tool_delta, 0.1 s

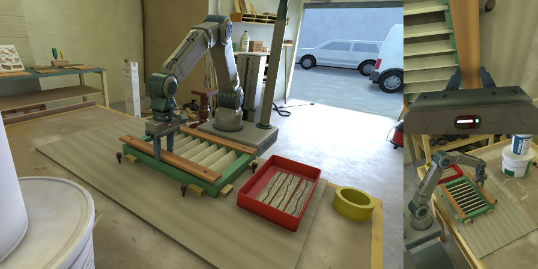R -109 370 688, 0 100 -1, -59 -1 -80, 44. Base. Camera 463, 2 40 92, 100 -4 0

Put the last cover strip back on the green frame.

R498483511501499499486 B500500500
